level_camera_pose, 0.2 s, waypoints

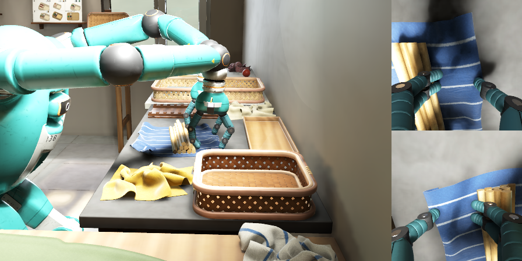R 37 372 1170, -7 100 0, -100 -7 5, 49, tips 0 -36 145, 12 31 146, -12 30 147. L 23 371 1318, -7 100 -1, 100 7 -6, 50, tips 0 36 146, 12 -30 147, -12 -33 147. Base. Camera 391, 0 27 96, 100 0 0
R509593543493600500400493505049t500500500i500500500m500500500 L506593579493600499600507494050t500500500i500500500m500500500 B500500500

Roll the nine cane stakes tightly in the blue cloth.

R509594543492600500400492505050t500500501m500499500 L506594580491600500599509495052t500501501 B500499500
